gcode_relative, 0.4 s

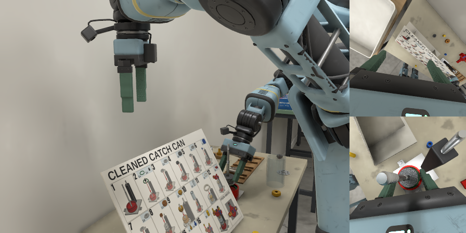R 366 -109 79, 19 50 -85, 93 -36 0, 62. L 402 356 411, 0 0 -100, 40 -92 0, 110. Base. Camera 22 866 515, 48 -85 -21, -87 -49 -2

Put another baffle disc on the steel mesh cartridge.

T1 G91 G1 X-15.9 Y-78.5 Z21.3 A0.1 B0.3 C-2.0 S53.5
